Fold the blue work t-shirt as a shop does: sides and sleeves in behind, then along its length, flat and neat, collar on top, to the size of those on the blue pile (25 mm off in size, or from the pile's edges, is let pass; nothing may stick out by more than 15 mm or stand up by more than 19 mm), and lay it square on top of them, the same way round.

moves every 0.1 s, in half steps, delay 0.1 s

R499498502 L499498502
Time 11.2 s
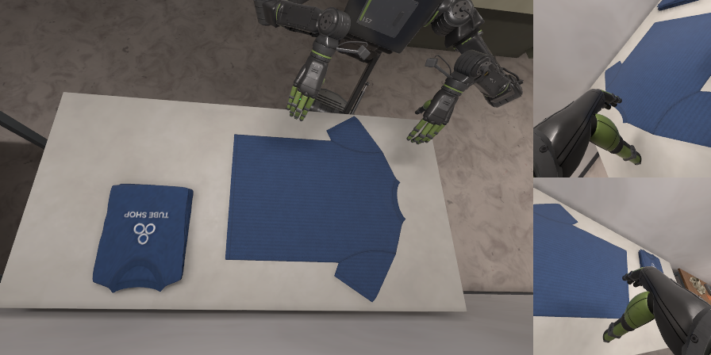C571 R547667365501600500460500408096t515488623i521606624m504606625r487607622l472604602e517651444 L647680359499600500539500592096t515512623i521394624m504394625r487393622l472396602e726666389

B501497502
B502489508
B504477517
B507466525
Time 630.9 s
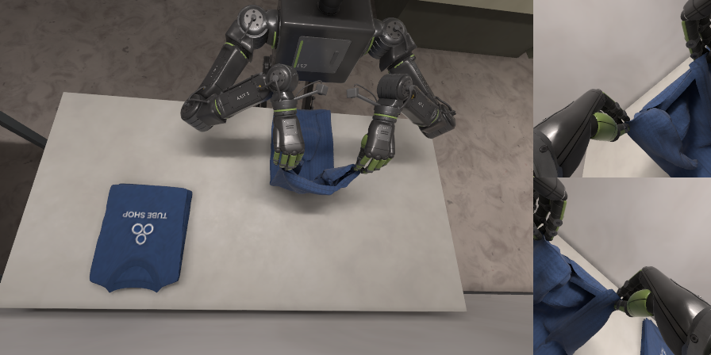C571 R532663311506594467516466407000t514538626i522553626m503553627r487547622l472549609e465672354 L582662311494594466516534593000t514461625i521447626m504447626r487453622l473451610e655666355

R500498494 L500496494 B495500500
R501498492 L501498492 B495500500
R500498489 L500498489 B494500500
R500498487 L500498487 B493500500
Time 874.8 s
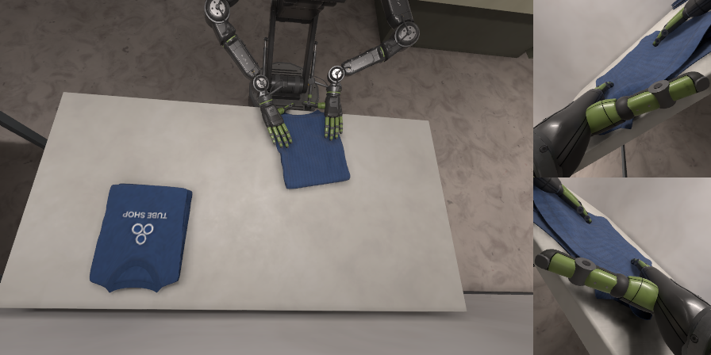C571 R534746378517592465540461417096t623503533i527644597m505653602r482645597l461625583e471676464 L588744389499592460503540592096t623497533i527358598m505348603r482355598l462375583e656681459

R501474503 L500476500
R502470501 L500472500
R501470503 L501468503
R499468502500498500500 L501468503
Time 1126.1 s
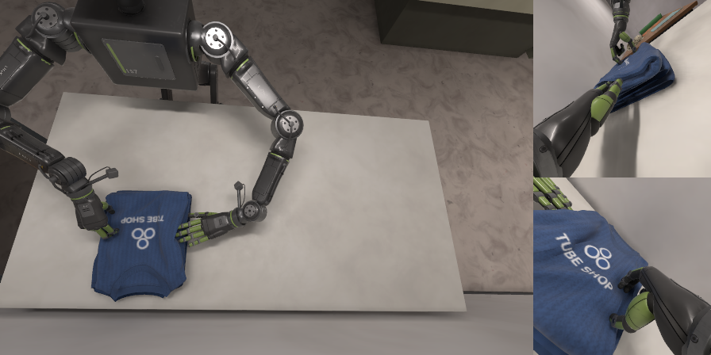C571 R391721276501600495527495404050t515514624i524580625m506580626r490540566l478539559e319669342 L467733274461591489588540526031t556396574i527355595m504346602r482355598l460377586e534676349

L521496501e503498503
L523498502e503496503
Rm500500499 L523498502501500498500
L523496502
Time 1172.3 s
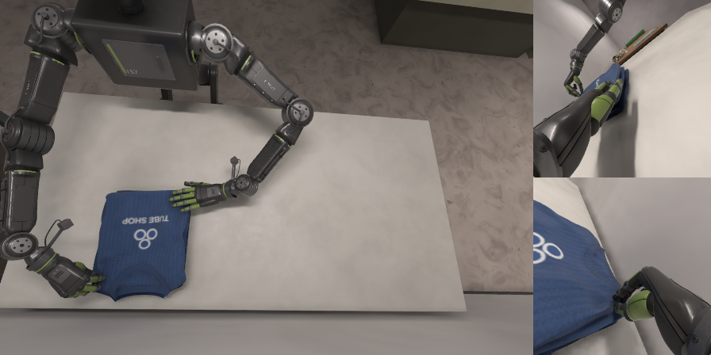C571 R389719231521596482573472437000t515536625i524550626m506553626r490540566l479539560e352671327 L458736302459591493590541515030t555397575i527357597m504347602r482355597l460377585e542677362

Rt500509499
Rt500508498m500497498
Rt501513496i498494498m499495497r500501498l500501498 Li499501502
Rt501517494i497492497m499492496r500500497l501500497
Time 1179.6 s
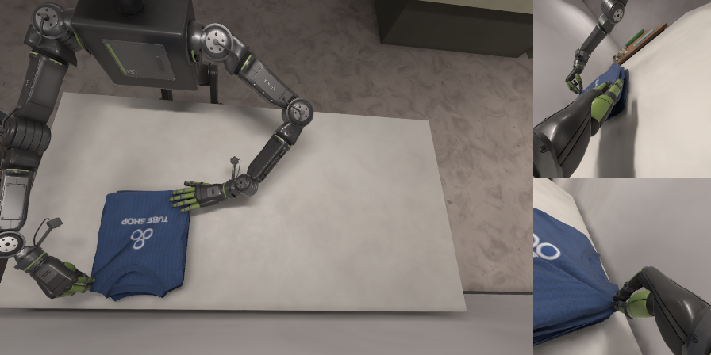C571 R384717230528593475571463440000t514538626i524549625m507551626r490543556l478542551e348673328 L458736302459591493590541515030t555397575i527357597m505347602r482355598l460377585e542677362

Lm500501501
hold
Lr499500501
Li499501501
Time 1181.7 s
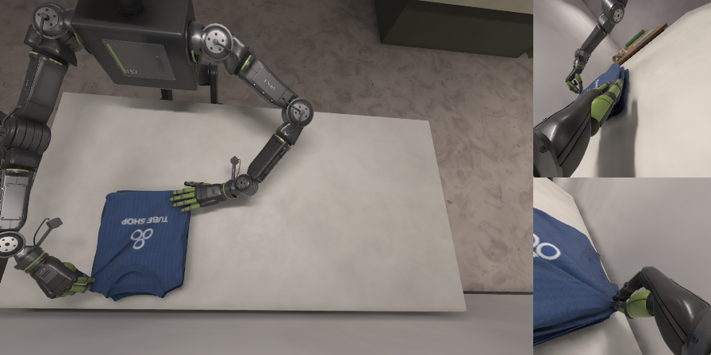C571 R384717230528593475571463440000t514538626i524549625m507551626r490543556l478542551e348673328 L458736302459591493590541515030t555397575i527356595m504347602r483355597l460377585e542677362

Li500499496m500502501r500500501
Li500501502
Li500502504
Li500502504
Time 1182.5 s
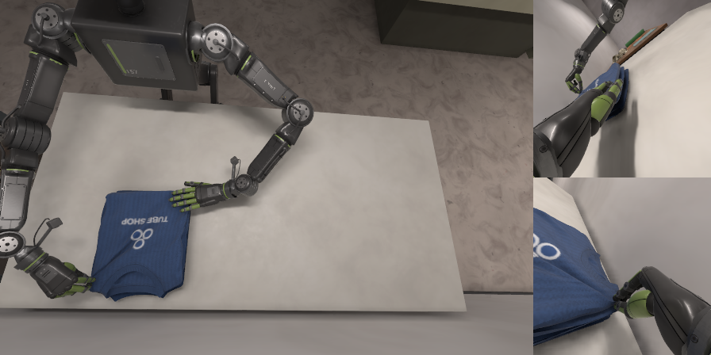C571 R384717230528593475571463440000t514538626i524549625m507551626r490543556l478542551e348673328 L458736302459591493590541515030t555397575i527357597m504347602r482355597l460377585e542677362

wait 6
R499500504499500497500
hold
R499502504499500497500
R499502504497500497500
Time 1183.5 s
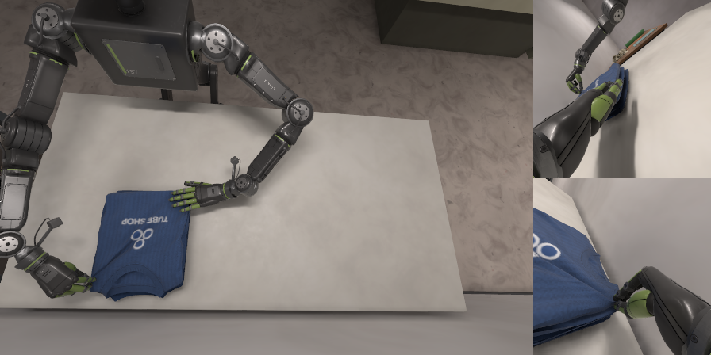C571 R384717230530592475570461440000t514538626i524549625m507551626r490543556l478542551e348673329 L458736302459591493590541515030t555397575i527357597m504347602r482355598l460377585e542677362

R499504504
R499502504498500499500
hold
hold
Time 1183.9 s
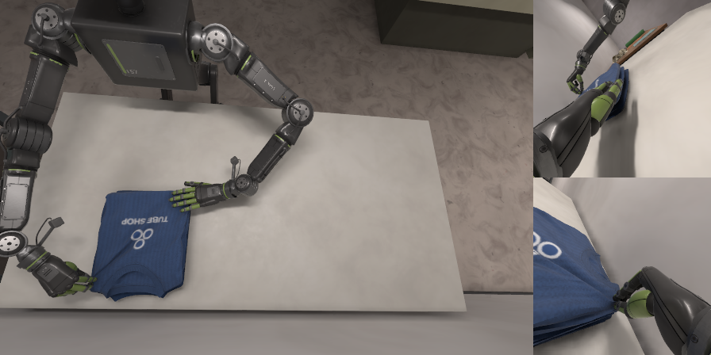C571 R385718230530592474570460441000t514538626i524549625m507551626r490543556l478542551e348674329 L458736302459591493590541515030t555397575i527357597m504347602r482355598l460377585e542677362

hold
Rt502515495i498494498m499494496 Lm500501501
Rt501505497i500502500m499502498r500499502l500500502
Rt501493499i501513501m500513500r500498507l501497505
Rt501487499i501518501m500515499r500498506l500499506
Rt501485500i500518499m500515500l500499504
Rt500491500i499511499r500500502
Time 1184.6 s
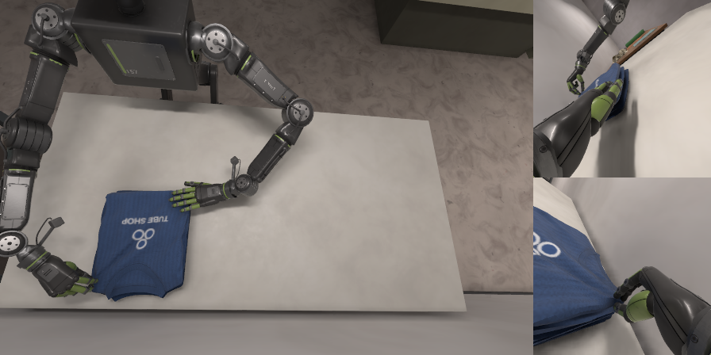C571 R384718230530592474570460441023t515527624i524565626m507566625r490541562l478540556e348674329 L458736302459591493590541515030t555397575i527357597m504347602r482355598l460377585e542677362

R499496504i499504499r500500502l500500502 Lm501500501
Rm500501500r500500502 Lr500501500
Rr500500502
R499496502l501500501 Lm501500500
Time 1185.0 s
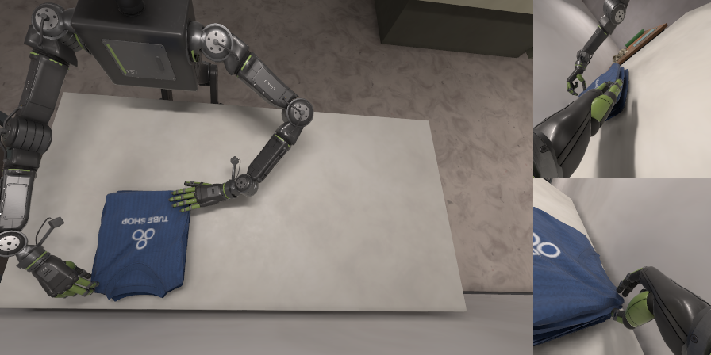C571 R384718230530592474570460441031t515524624i523569625m506570625r490541564l478540558e348674329 L458736302459591493590541515030t555397575i527357597m505346602r482355597l460377585e542677362

Rt500501500r500499501 Lm500499499
R499494504r500499501l501499501 Lr500501501
R499494504 Lr500501502
R497494503
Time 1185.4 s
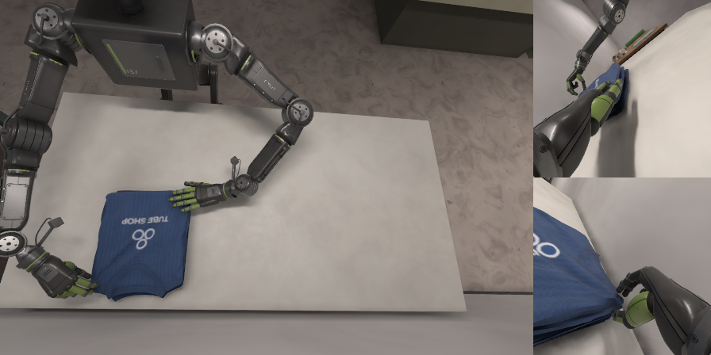C571 R384718230530592474570460441030t515524624i523569625m506570625r490540566l479539559e348674329 L458736302459591493590541515031t555397575i527357597m505345600r482355597l460377585e542677362

hold
hold
Lm499501500
Li499501501
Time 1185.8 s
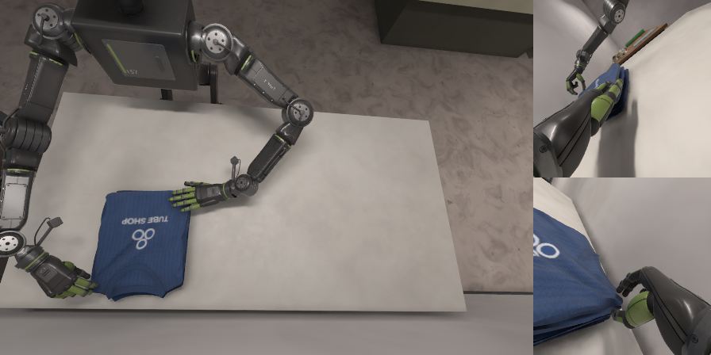C571 R384717230530592474570460441030t515525624i523569625m506570625r490540566l479539560e348674329 L458736302459591493590541515031t555397575i527357597m505345601r482355598l460377585e542677362

Lm499503501
Lm500503502r500500501
L499498502
R499494504 L499494502m500502502
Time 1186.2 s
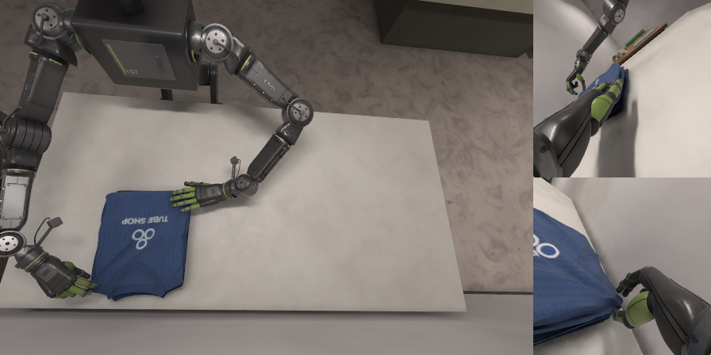C571 R384717230530592474570460441030t515525624i523569625m506570625r490540566l479539560e348674329 L458736302459591493590541515029t555397575i526357597m504347601r482355597l460377585e542677362

R499492504 L499488502m500501503
R498490506500502500500 L497486501i500500501r500501500
R498488506 L497484501m500500501e501486492
R495488507502500501500 L497480501499500497500i501500500m500499499e503482492
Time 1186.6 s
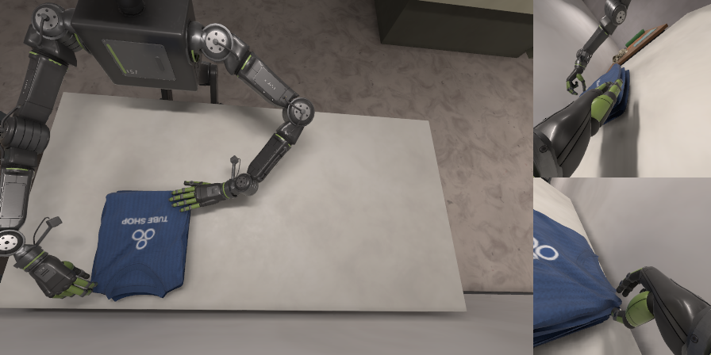C571 R384716230530592473569460440030t515525624i523569625m506570625r490540566l479539560e346674330 L458734302460591494590541515029t555397575i526356597m504348604r483358601l460377585e543675362

R495488507502500501500e489488500 L499478502i501499498r500501500
R495486509501502503500e482490502 L499478502501500498500r500497496
R492484510 L499476502i500498497
R492484510 L499474502
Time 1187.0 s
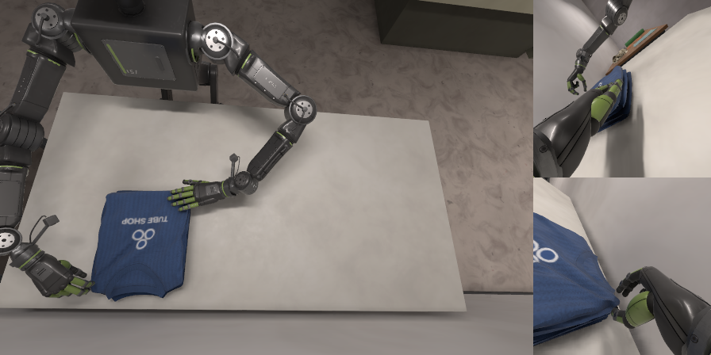C571 R383713232529592474569462439030t515525624i523569625m506570625r490540566l479539560e342673330 L458729302461592493591540515029t555397575i527358599m504347602r483359602l460377585e544672361

R492484512503502503500 L501474503501496498500
R492480516507506505500 L504472501502484494500
R488478523506508506500 L509472499503474491500
R486478533507510509500 L515468499503470491500
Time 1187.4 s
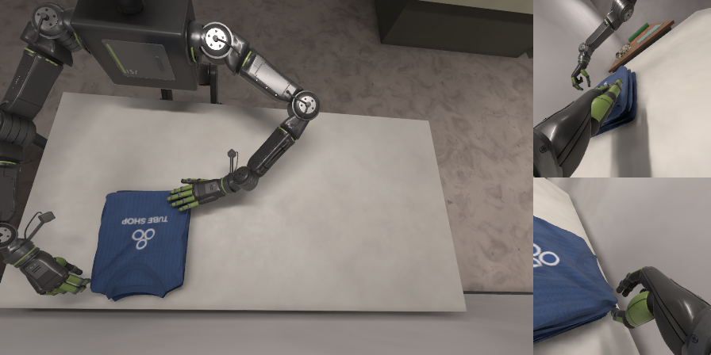C571 R381710235524594477568466435030t515525624i523569625m506570625r490540566l479539560e335671333 L460724302466594491590535525029t555397575i526359600m504347602r483358602l460377585e547667363

R485478543508512507500 L522466499503468491500
R483478549508510507500 L524466498504468489500
R482480551510510508500 L523466495506468489500
R485480550510510508500 L521466495505468491500
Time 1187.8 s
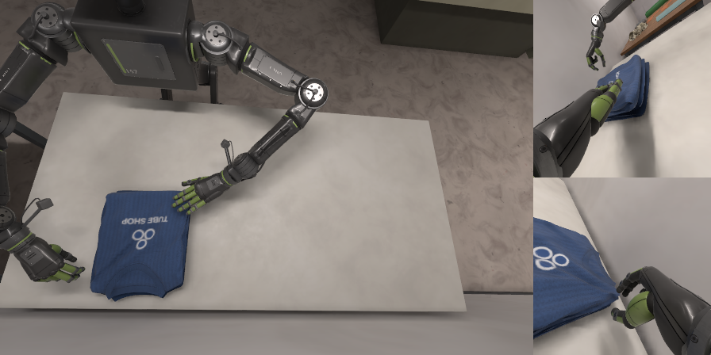C571 R377706245516597481564475427030t515525624i523569625m506570625r490540566l479539560e323666339 L465717300476596487584527547029t555397575i526359600m504347602r483358602l460377585e550658367

R488484547510512508500e462470523 L516466491507468492500
R488486545510514508500 L510466482510466491500
R487486544511514506500 L504466472512466489500e487482470
R489488543513514507500 L496466458512466491500
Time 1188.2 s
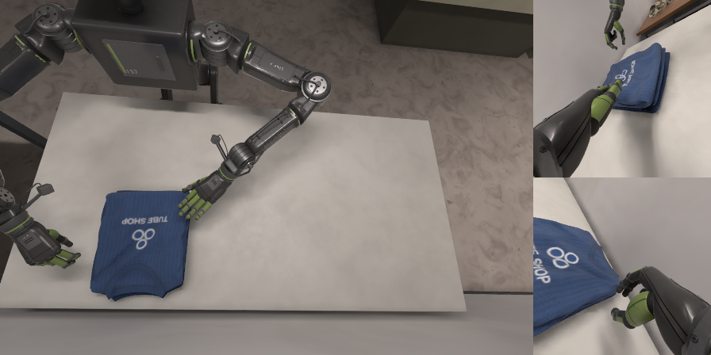C571 R374703255509599487558484420030t515525624i523569625m506570625r490540566l479539560e315661343 L468711296486598489571518568029t555397575i526359600m504347602r483358602l460377585e550654366

R490490541513512507500 L491466448510468491500
R490490541511512506500 L488470443512470491500
R492492540509512505500 L487470440510474491500
R493492538509510505500 L485472442509476493500
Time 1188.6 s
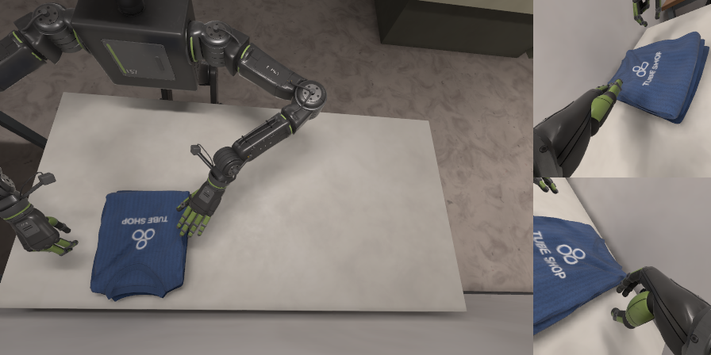C571 R372701264504600494550493414030t515525624i523569625m506570625r490540566l479539560e312657347 L466704284495600495554507584029t555397575i526359600m504347602r483358602l460377585e543651353

R494494534509510505500 L483474445508478494500
R496494530507508505500 L485478452506480494500
R496494524505506504500 L490480463504484495500
R497496514 L496488482
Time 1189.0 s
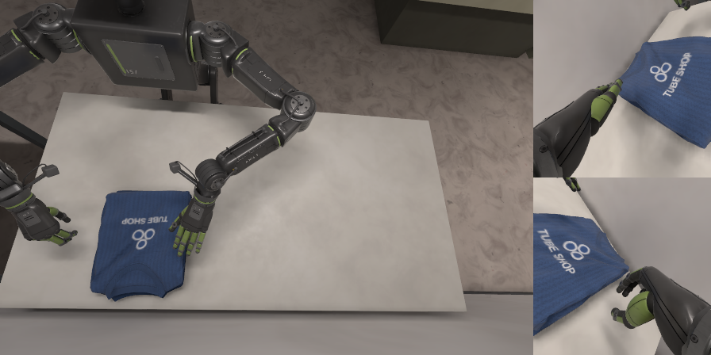C571 R371700270500600499544499410030t515525624i523569625m506570625r490540566l479539560e309656349 L463699273500600500541500591029t555397575i526359600m504347602r483358602l460377585e534649343

L499496497
hold
hold
hold
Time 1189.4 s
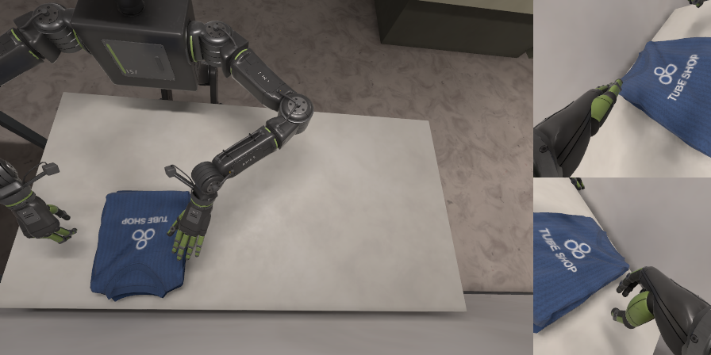C571 R371700270500600500544500410030t515525624i523569625m506570625r490540566l479539560e309656349 L463699272500600500540500591029t555397575i526359600m504347602r483358602l460377585e534649343

hold
R502500501 L502500501
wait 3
Rt502501500i501502501
Rt522508499i502516501m500510503r500499503
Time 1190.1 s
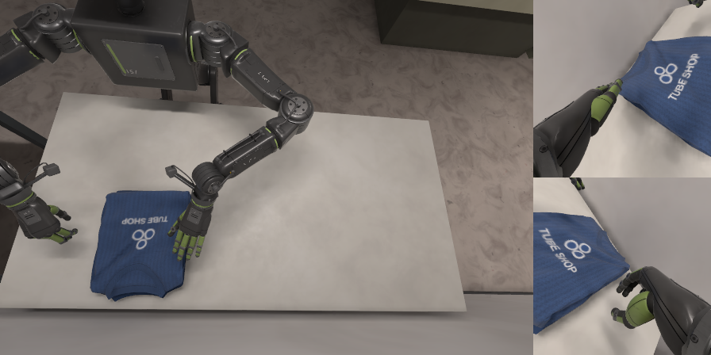C571 R371701270500600500544500410030t515525624i523569625m506570625r490540566l479539560e310656348 L463699272500600500540500591029t555397575i526359600m504347602r483358601l460377585e534649343

Rt544529489i503542494m500531504r499505528l500498509
Rt548549473i502560480m499561493r495542553l494514536
Rt526560459i501549477m498569475r491587539l483555541
Rt496553460i500527482r493596501l480581515
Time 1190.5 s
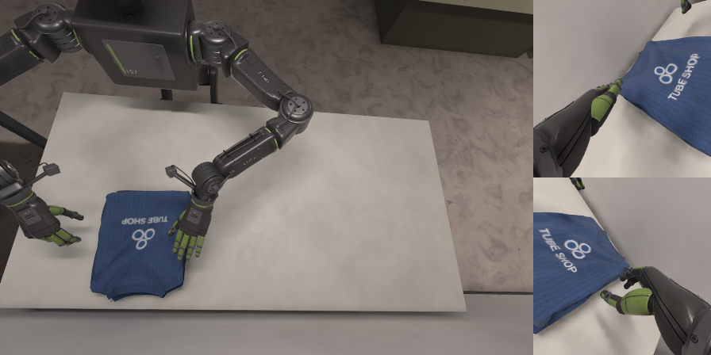C571 R371701270500600500544500410044t567561607i527622615m506618626r486561613l478544586e310656348 L463699272500600500540500591029t555397575i526359600m504347602r483358601l460377585e534649343

Rt487531476i500510492r498562478l486565490
Rt490513490i500508492m499507493l495529485
Rt494504498m500503497r501507493l500509491
R500500511498498499500l501504495 L499500504500502500500
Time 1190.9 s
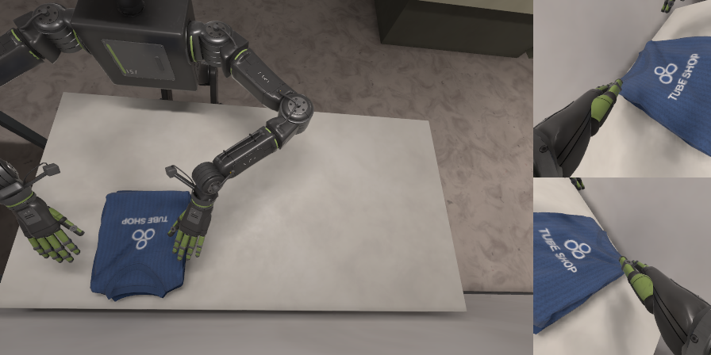C571 R371701270500600500544500410030t559602575i527642599m504653603r482642600l459620589e310656348 L463699272500600500540500591029t555397575i526359600m504347602r483358601l460377585e534649343

R501506528497492497500t497501499l502500499 L497508508497508503500
R500512542496484494500t499501499l500502497 L497514509494514504500e510504508
R500516553494480494500 L496518511492518506500
R501520558494478494500 L494520511492520506500
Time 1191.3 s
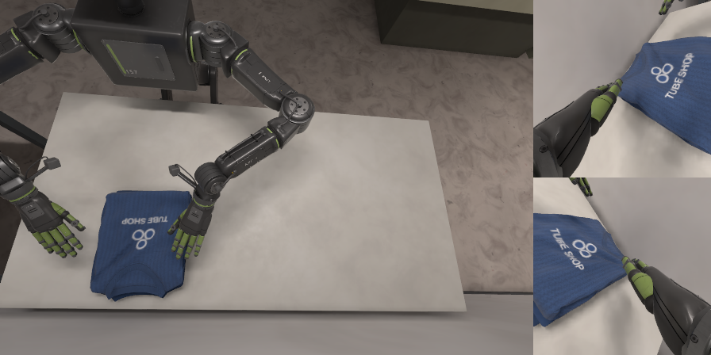C571 R371703276502600497552496414029t555604574i527644597m505653602r483645598l461620589e304658355 L463702273498600497547504588029t555397575i526359600m504347602r483358601l460377585e536650345

R501522562494476494500 L492526510492524506500
R503522563493474491500 L493526508491526507500
R504524561493472491500e473500548 L495526509490526509500
R503526558493470491500 L495526509490526509500
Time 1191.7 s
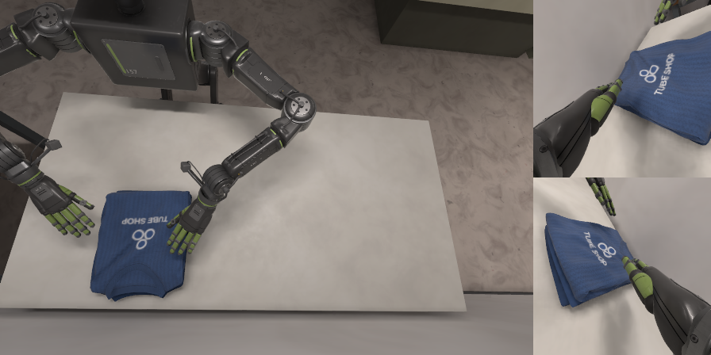C571 R372708290509599492566488426029t555604574i527644597m505653602r483645598l460620589e298659366 L461708275491599492562512577029t555397575i526359600m504347602r483358601l460377585e538654348

R503526552491470490500 L494526506490528509500
R504526544491470490500 L494526506490530509500
R502524530491468490500 L496526505488530509500
R500524517491468490500 L497524503488528509500
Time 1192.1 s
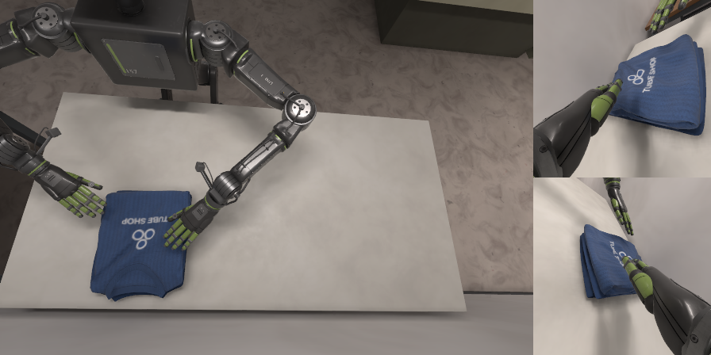C571 R373714300518598488581478445029t555604574i527644597m505653602r483645598l460620589e295661373 L459714276482598488576522561029t555397575i526358600m504347602r483358601l460377585e539660349

R501524509494474492500 L497522501493522508500r500501500
R502522505496478492500 L496520499495518507500r499497496
R504520501496480492500 L493518495496516505500
R504520499498480493500 L491518495496516505500
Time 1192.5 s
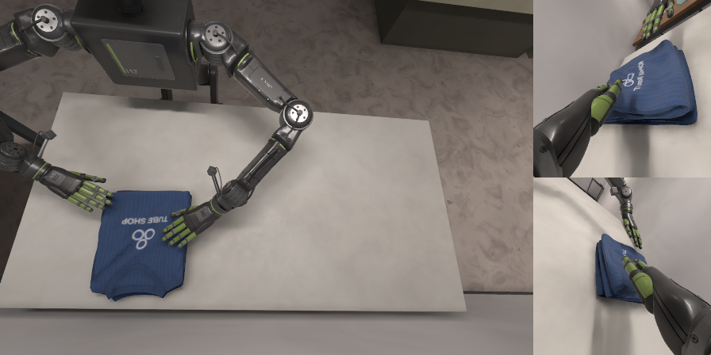C571 R374719301527596488588470462029t555604574i527644597m505653602r483645598l460620589e296666372 L458719275474596486584529547029t555397575i526358600m504347602r483359603l460377585e537667349

R506518500498480493500 L493518491497516508500
R508516501498482495500 L493516489497514508500r500497496
R509516499498482495500 L493512489496512505500
R510514497498484495500 L493510489496512505500
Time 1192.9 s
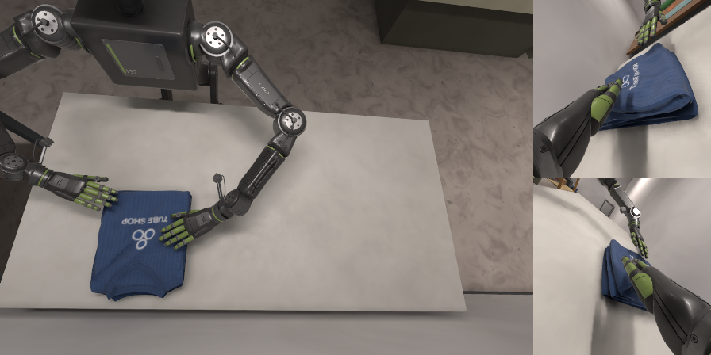C571 R375723301533594491591466476029t555604574i527644597m505653602r483645598l460620589e299671369 L456723273468594487587534536029t555397575i526358599m504347602r483358601l460377585e533673347

R511512498499486496500 L494510487498512506500
R511510498499486496500 L496508488499510504500
R511508498498488495500 L495506490497510503500
R509506499499492497500 L496504492497508503500
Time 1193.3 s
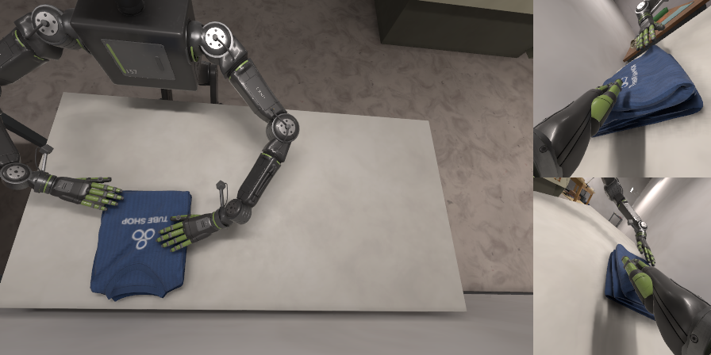C571 R378726300538592495591462486029t555604574i527644597m505653602r483645598l460620589e302675366 L454725270464592489588538528029t555397575i526358599m504347602r483358601l460377585e528678344

R504502501500496500500 Le492498493
R502498501
hold
hold
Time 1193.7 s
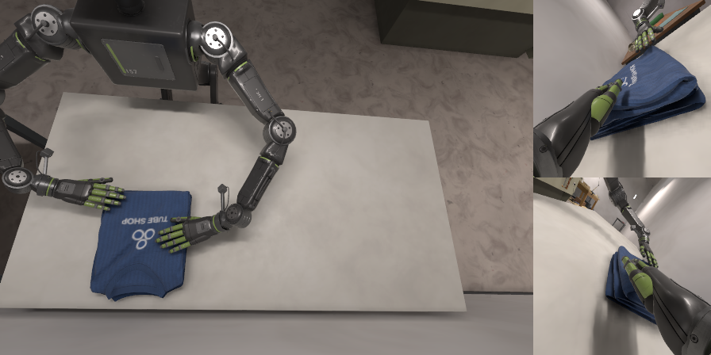C571 R378727300539592495591461489029t555604574i527644597m505653602r483645598l460620589e303676365 L454725269462592489588539525029t555397575i526358599m504347602r483358601l460377585e527677344

R499502502 L501504503
R499508502 L501508503
R501512503 L499512502
R501514503 L499514502
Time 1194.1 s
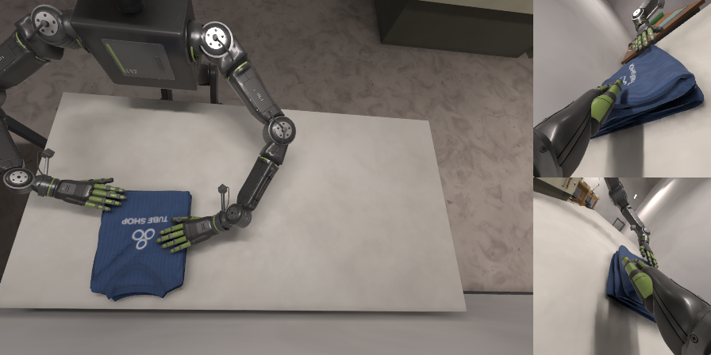C571 R378729300539592495591461489029t555604574i527644597m505653602r483645598l460620589e304677365 L454727269462592489588539525029t555397575i526358599m504347602r483358601l460377585e527678344

R499516502 L501516503
R499518502e504504495 L501516503
R502518501 L501518503
R502516501 L500518500
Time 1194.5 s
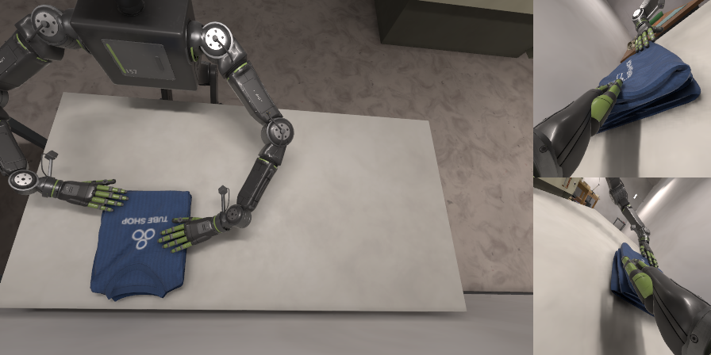C571 R378733300539592495591461489029t555604574i527644597m505653602r483645598l460620589e304678364 L454732269462592489588539525029t555397575i526358599m504347602r483358601l460377585e526681344

R501516503 L499516502
R499514502 L499516502
R499514502 L501514503i500498497r500500499
R499512502 L501510503r500497495
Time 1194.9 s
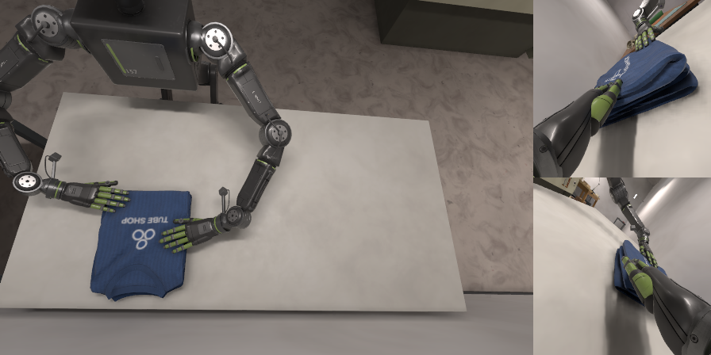C571 R378737300539592495591461489030t555604574i527644596m504654601r483645598l460620588e305680364 L454735269462592489588540525029t555396575i526358599m504347602r483358601l460377585e524683344

Rl500503496 L501508503r500500498
Rl500503496 Lt501499499i501498497r499496493
Ri500498502m500498502l500500499 Li501498496r500499496
Rl500500498 Li501498496r500499496
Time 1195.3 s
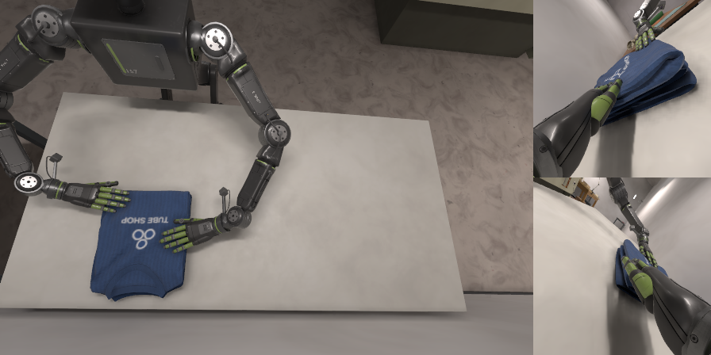C571 R378737300539592495591460489030t555604574i527644596m504655601r483645597l461621587e305680364 L454735269461591488588540525029t556396574i527357598m504347602r482355597l460377585e524683344

R501502503l499500497 Li501498495r500498494
Rm500498502l499504493 Lt500500501i501497494r499498495
Ri500498502m500498503r499499501l499503493 Li501497493r499497496l501500500
R499502502l499502496 Lt501501501i500499497m501500500r500497499
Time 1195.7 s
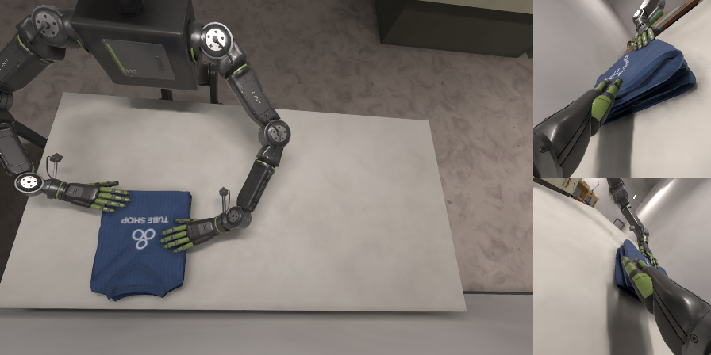C571 R379737300540592495591460489030t555604574i527644596m504654601r482645597l460624582e306681364 L454736269462592489588540525031t556396574i527354591m504346601r482353592l460377585e524683344

Rm501497503l500501500 Li499503504r500502505
Ri501498503r500499501l500499504 Lt500501501i499503506m501501501r501504507l500501501
hold
Ri500498503 Li500502503
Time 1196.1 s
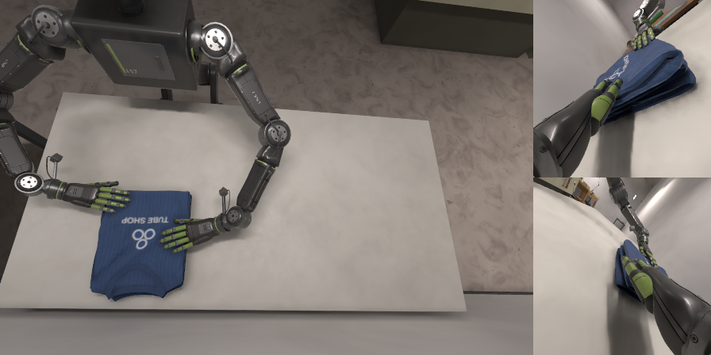C571 R379737300540592495591460489029t555604574i527644597m504654601r482645597l460624584e306681364 L454736269462592489588540525030t555396575i527355595m505346602r482354596l460377585e524683344

Rm500497503 Li500502503
Rr500499502 Ll500500501
Lr500502501
Rr500498502 Lm500501501
Ri499498502m501498503r500499500 Lr500501501l501500500
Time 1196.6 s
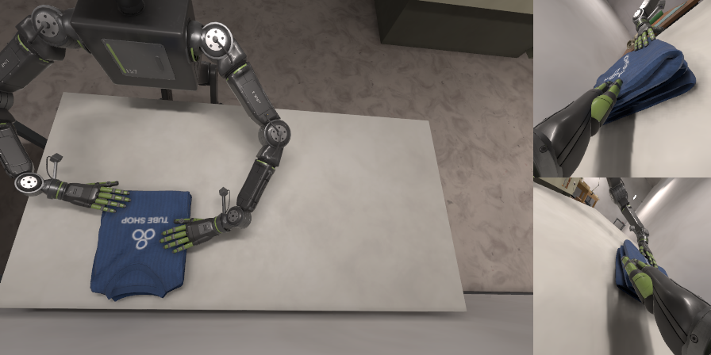C571 R379737300540592495591460489029t555604574i527643597m504653601r482645597l460623585e306681364 L454736269462592488588540525030t555396575i527356597m505347602r482355597l460377585e524683344

Rr500499500 Li500502502l500500499
Rr501498501 Lr501501502
Rm500497503
Lt500500499
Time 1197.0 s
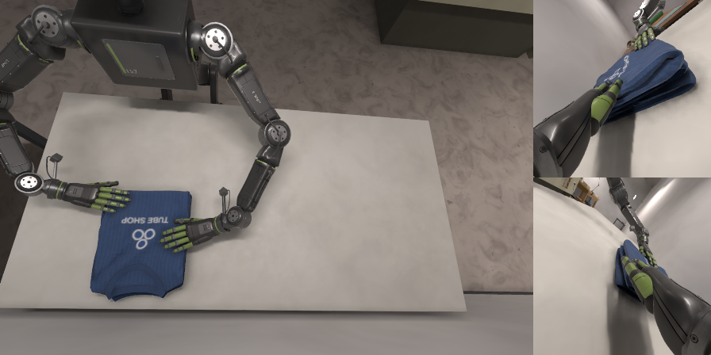C571 R379737300540592495591460489029t555604574i527643597m504653602r483644597l460623585e306681364 L454736269462592488588540525029t555396575i527357597m505347602r482355598l460378587e524683344

Ri499499501m500497503r500498503 Li499501501
Ll500498497
R499498502r500499503 L501498503t500499500m499500500
R499490502r500499502 L501490503t499499500l500498496
R499484502m501498503 L499484502t500500501i500500501l500498495
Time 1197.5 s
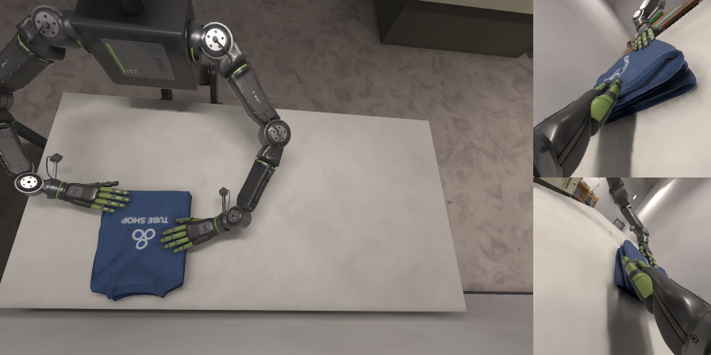C571 R379737300540592495591460489029t555604574i527643597m504653602r482645598l460623585e305680364 L454735269462592488588540525029t556396574i526357597m504347602r482355598l460378586e524683344

R499480502r500499501 L500478500l499497494
R499476502i500500499r500498501 L502474501r500500499l499499497
R499474502i500501499m500501499r500503496 L501474503i500499498m501500500l500501502
R501474503m499502498 L499476502e506482496
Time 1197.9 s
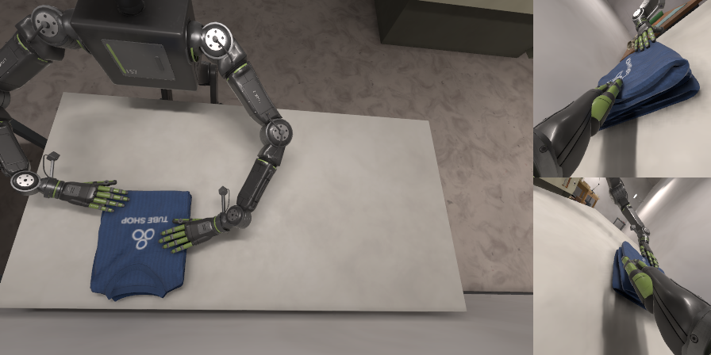C571 R378733300539592495591461489028t555604574i526642598m505651605r483640604l460623585e304678365 L454731269462592489588539525029t556396575i526357598m504347602r483356598l460375582e526681344

R502476501m499502497 L500476500
R500480500 L500478500i500499498
R499482502 L499482502i501498497
R502486501 L499486502500498500500
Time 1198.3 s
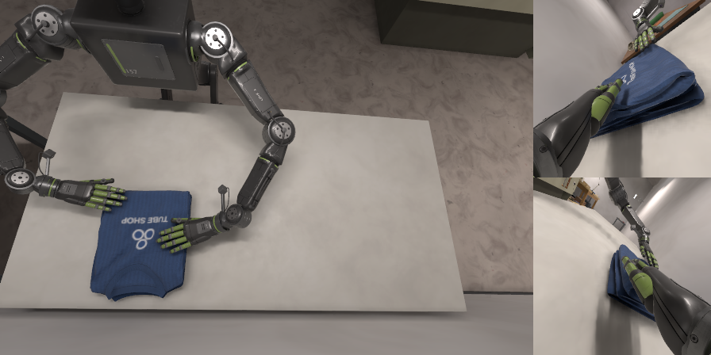C571 R378728300539592495591461489029t555604574i526643597m504653602r483642602l460623585e303676365 L454727269462592489588539525028t556396575i526359600m505347602r483356597l460377585e527678343

R503492497500502500500 L501492498500494500500i501497497
R506496483500504500500 L501496490500492500500
R511498462500506500500e518502472 L500498475500488500500i500497497
R517498445500508500500e527502461 L501498462500486500500i500498498
